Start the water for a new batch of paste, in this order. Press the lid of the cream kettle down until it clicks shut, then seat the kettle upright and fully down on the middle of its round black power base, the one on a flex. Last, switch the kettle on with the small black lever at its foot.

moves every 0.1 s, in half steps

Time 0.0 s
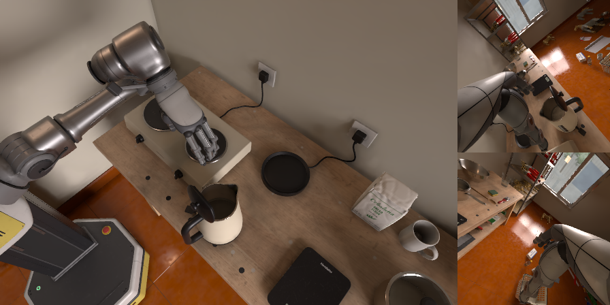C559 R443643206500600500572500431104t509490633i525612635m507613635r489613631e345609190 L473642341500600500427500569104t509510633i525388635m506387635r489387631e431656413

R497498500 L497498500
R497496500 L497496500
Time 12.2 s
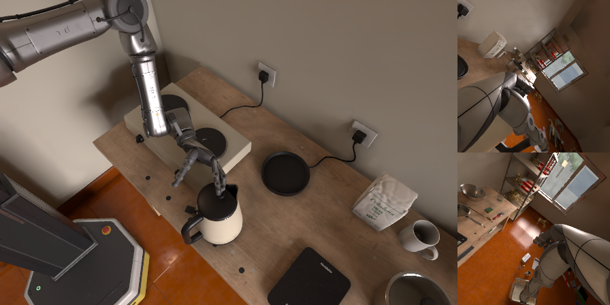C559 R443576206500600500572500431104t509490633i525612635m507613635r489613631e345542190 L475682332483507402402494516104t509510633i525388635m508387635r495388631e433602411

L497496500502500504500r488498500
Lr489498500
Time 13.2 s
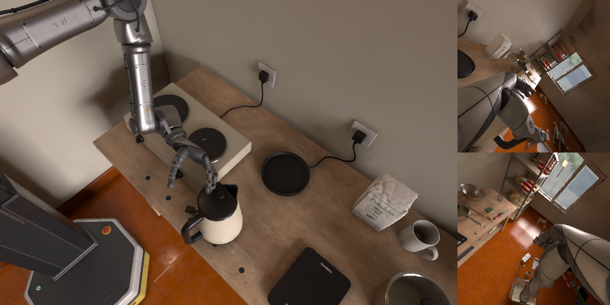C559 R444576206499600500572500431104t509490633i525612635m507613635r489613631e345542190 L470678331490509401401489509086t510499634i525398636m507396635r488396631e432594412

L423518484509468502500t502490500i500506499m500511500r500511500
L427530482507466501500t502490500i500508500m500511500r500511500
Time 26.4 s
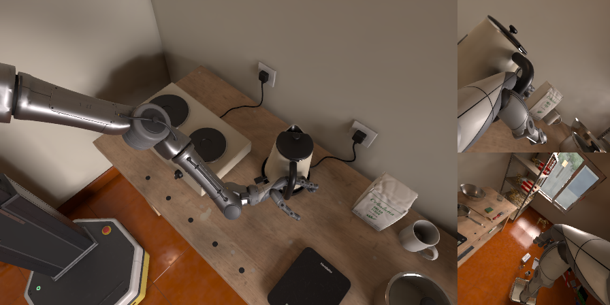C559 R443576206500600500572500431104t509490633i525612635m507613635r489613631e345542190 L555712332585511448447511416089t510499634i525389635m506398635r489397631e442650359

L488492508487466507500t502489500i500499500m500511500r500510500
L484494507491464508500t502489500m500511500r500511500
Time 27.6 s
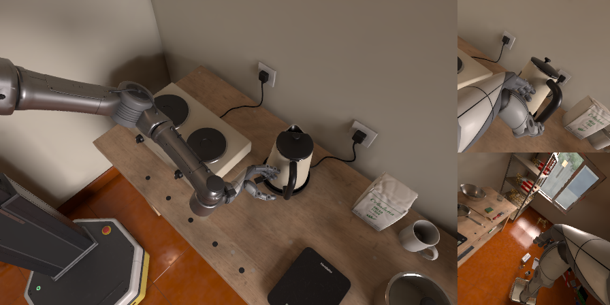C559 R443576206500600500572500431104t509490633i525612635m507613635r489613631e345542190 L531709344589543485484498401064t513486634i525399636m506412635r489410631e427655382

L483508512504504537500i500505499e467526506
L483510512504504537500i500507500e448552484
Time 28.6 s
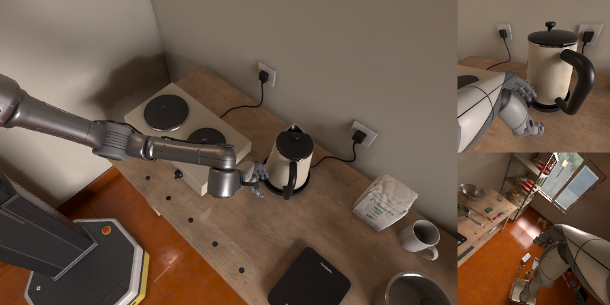C559 R444576206500600500572500431104t509490633i525612635m507613635r489613631e345542190 L525723351548586485483493402058t513486634i525412635m506412635r489411631e412674364

L503524503502500501500e502506468
Le501502483
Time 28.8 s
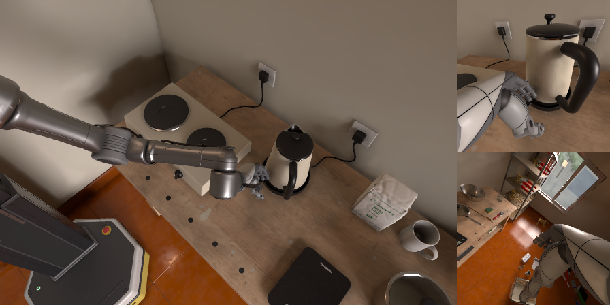C559 R443576206500600500572500431104t509490633i525612635m507613635r489613631e345542190 L526726351548587485483493402059t512487634i525412635m506412635r489411631e412675361

hold
L497496500
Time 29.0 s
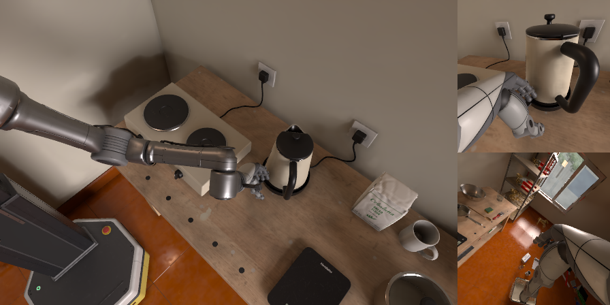C559 R443576206500600500572500431104t509490633i525612635m507613635r489613631e345542190 L526726351548587486483493402059t512487634i525412635m506412635r489411631e412675360

hold
L497500500
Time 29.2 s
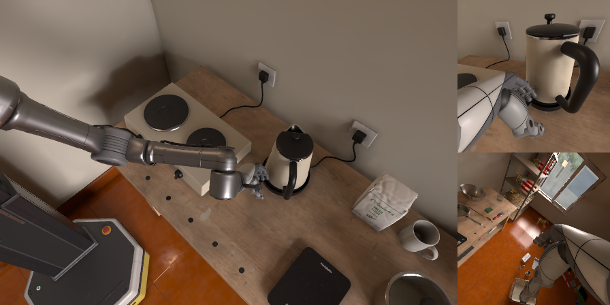C559 R443576206500600500572500431104t509490633i525612635m507613635r489613631e345542190 L526726351548587486483493402059t512487634i525412635m506412635r489411631e412675360

L499502502e500502487
L497504503e498504480
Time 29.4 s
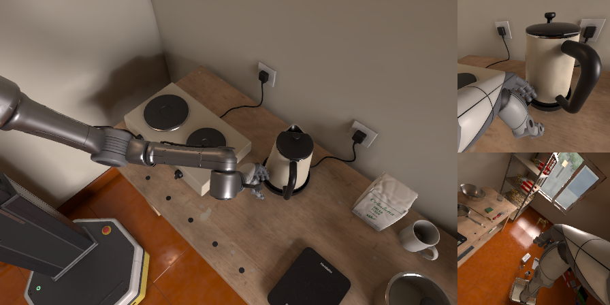C559 R443576206500600500572500431104t509490633i525612635m507613635r489613631e345542190 L526727351548587486483493402059t512487634i525412635m506412635r489411631e412675359

L496506502e498504480
L497506503e499504482
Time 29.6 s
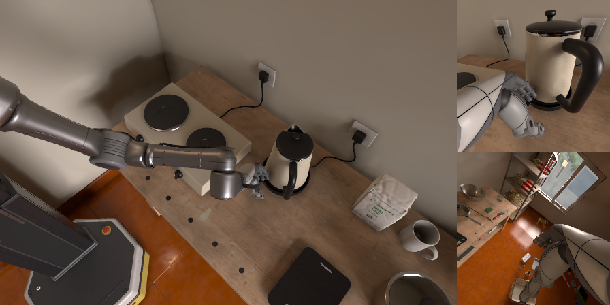C559 R443576206500600500572500431104t509490633i525612635m507613635r489613631e345542190 L526727351548587486483493402059t512487634i525412635m506412635r489411631e411676358

L497506500e499504479
L497506500e499504479
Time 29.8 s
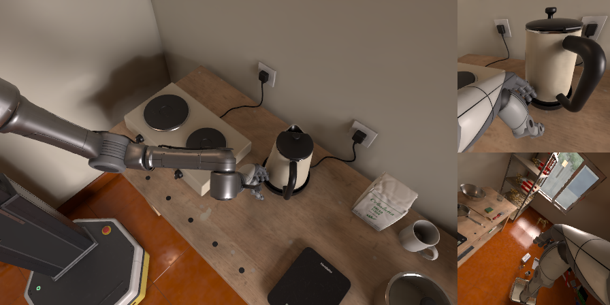C559 R443576206500600500572500431104t509490633i525612635m507613635r489613631e345542190 L526728352548587485483493402059t512487634i525412635m506412635r489411631e411677356

L497506500e499502479
L497508500e501502480
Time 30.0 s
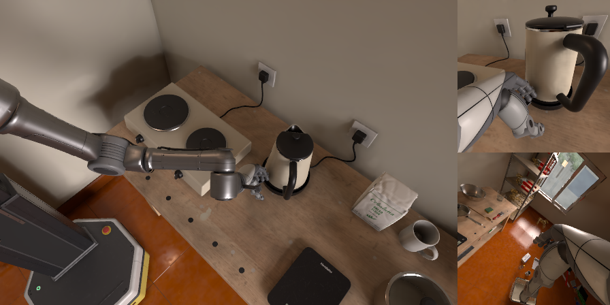C559 R443576206500600500572500431104t509490633i525612635m507613635r489613631e345542190 L526729352548587486483493402059t512487634i525412635m506412635r489411631e410677354

L497508497e502502478
L498510499e502502478
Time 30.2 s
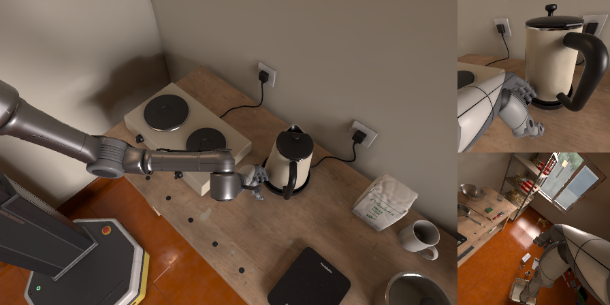C559 R443576206500600500572500431104t509490633i525612635m507613635r489613631e345542190 L526730352548587486483493402059t512487634i525412635m506412635r489411631e410677352

L498512499e501502480
L497512500r499500501e500502484
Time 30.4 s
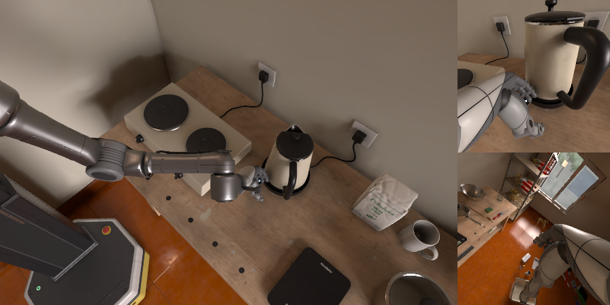C559 R444576206500600500572500431104t509490633i525612635m507613635r489613631e345542190 L526732352548587486483493402059t512487634i525412635m506412635r489411631e410678350

L497506500
L496504499
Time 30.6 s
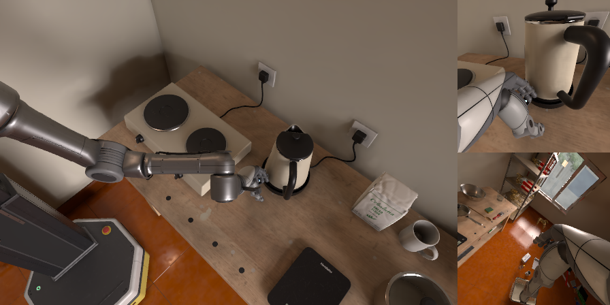C559 R443576206500600500572500431104t509490633i525612635m507613635r489613631e345542190 L526732352548587486483494402059t512487634i525412635m506412635r489412631e409678350

hold
Lr499499500
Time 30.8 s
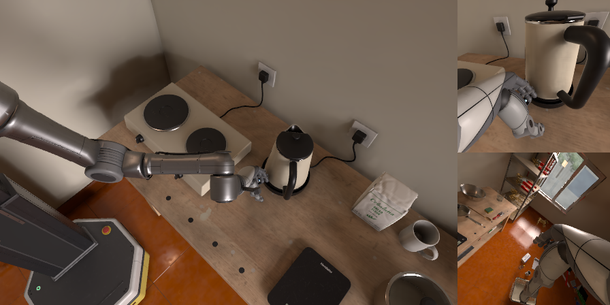C559 R443576206500600500572500431104t509490633i525612635m507613635r489613631e345542190 L526732352548587486483494402059t512487634i525412635m506412635r489412631e409678349

hold
Lr499498500
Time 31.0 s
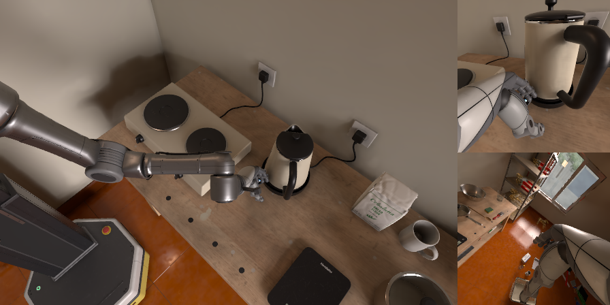C559 R443576206500600500572500431104t509490633i525612635m507613635r489613631e345542190 L526732352548587486483494402059t512487634i525412635m506412635r489412631e409678349

L494490498t499503500i500496500m500496500r499494501
L488470496t499507500i500493500m500492500r498490501
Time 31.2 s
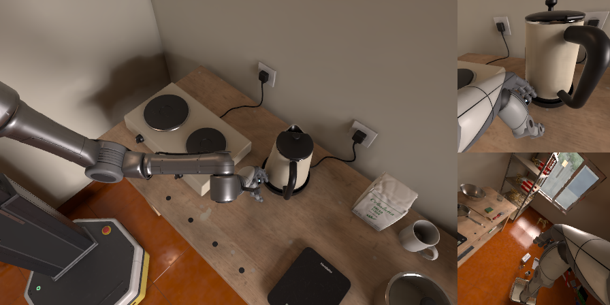C559 R443576206500600500572500431104t509490633i525612635m507613635r489613631e345542190 L525732351548587486483494402060t512488634i525411635m506411635r489409631e409678349

L479444494t498510500i500490500m500490500r499488500
L468426489t498511500i500489500m500489500r500490500
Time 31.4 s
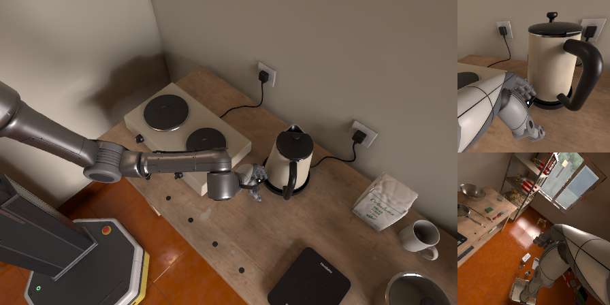C559 R444576206500600500572500431104t509490633i525612635m507613635r489613631e345542190 L523725350548587486483493402076t511495634i525403635m507403635r488400632e407679350

L453416485t498511500i500489500m500489500r501491500
L441412481t498511500i500492501m500489500r501491500
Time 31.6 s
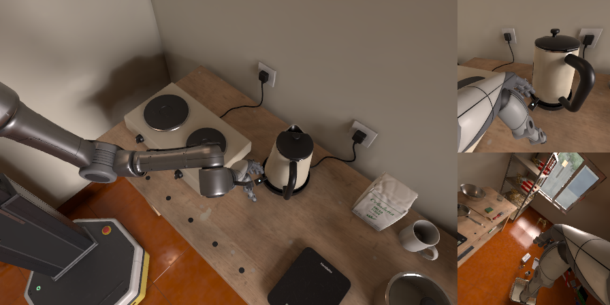C559 R443576206500600500572500431104t509490633i525612635m507613635r489613631e345542190 L518716349548586486483493402091t510503634i525395635m507395635r488394632e403681350

L435414479t499509499i500491499m500490500r500491500
L434414477i500494499
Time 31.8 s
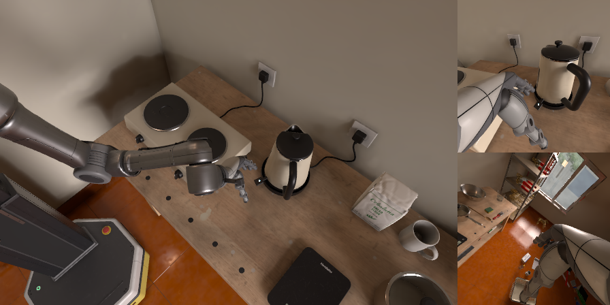C559 R443576206500600500572500431104t509490633i525612635m507613635r489613631e345542190 L511707347548586486483493402102t509508633i525390635m507389635r488388632e399682351

L438422481
L447432483t500501500
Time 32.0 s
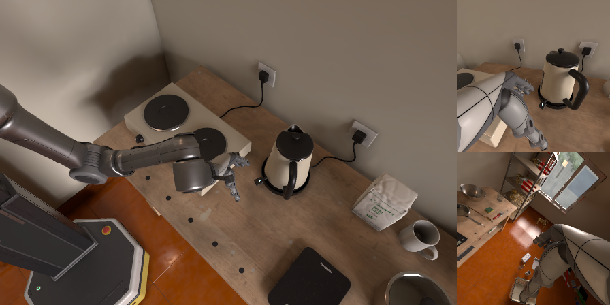C559 R443576206500600500572500431104t509490633i525612635m507613635r489613631e345542190 L505699345549586486483493402104t509509633i525387635m507387635r488387632e396684351

L463456488t500501500
L482480493
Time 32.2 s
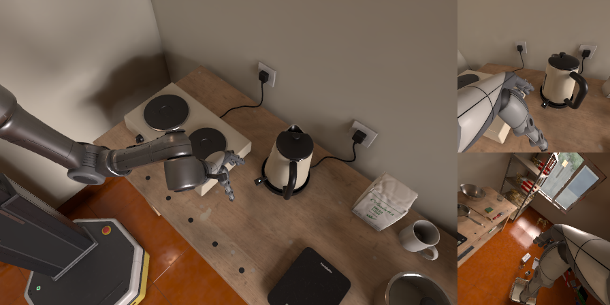C559 R443576206500600500572500431104t509490633i525612635m507613635r489613631e345542190 L502695344548586486483493402104t509510633i525387635m507387635r488387632e394684350

L496494499
hold
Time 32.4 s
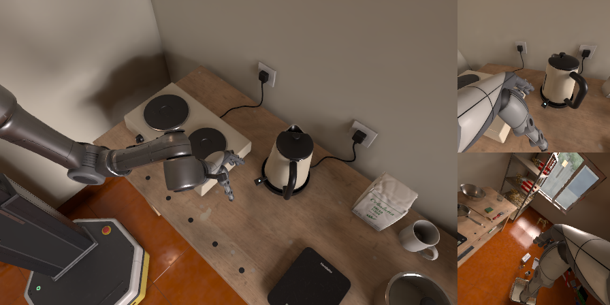C559 R443576206500600500572500431104t509490633i525612635m507613635r489613631e345542190 L502695344548586486483493402104t509510633i525387635m507387635r488387632e394684350

hold
hold
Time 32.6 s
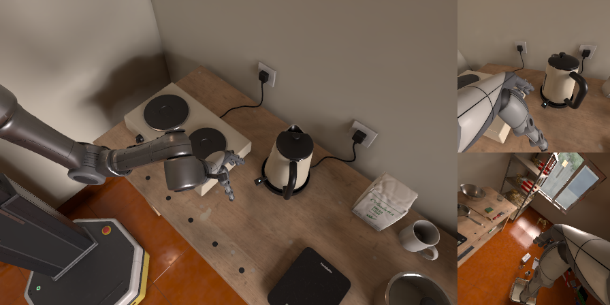C559 R444576206500600500572500431104t509490633i525612635m507613635r489613631e345542190 L502695344548587486483493402104t509510633i525387635m507387635r488387632e394684350

hold
hold
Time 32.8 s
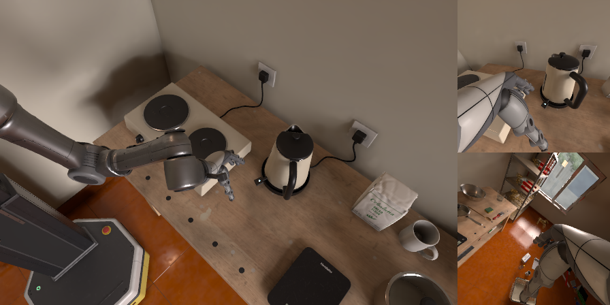C559 R443576206500600500572500431104t509490633i525612635m507613635r489613631e345542190 L502695344548587486483493402104t509510633i525387635m507387635r488387632e394684350

hold
hold
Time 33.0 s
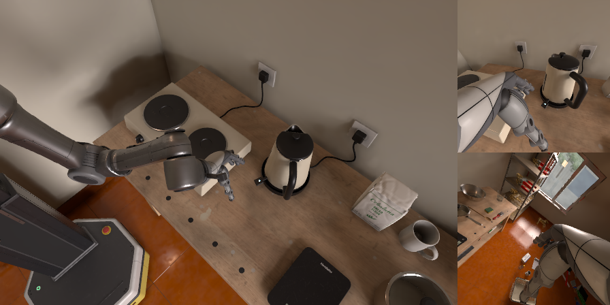C559 R443576206500600500572500431104t509490633i525612635m507613635r489613631e345542190 L502695344548587486483493402104t509510633i525387635m507387635r488387632e394684350

hold
hold
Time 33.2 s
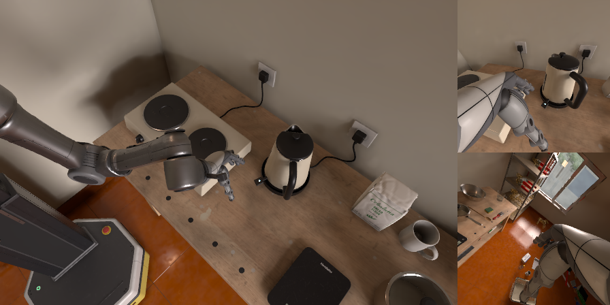C559 R443576206500600500572500431104t509490633i525612635m507613635r489613631e345542190 L502695344548587486483493402104t509510633i525387635m507387635r488387632e394684350

done
